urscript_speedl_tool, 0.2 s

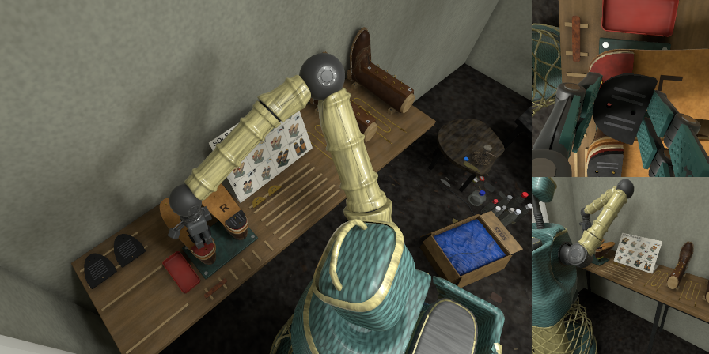R -239 1065 462, -1 100 0, -47 0 88, 48. Base. Camera 1299, -2 84 54, 100 3 0

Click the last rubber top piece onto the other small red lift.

speedl(in_tool([0.026, -0.050, 0.052, 0.01, 0.01, -0.53]), a=5)
rq_move(157)
set_base([0.000, 0.000, 0.00])
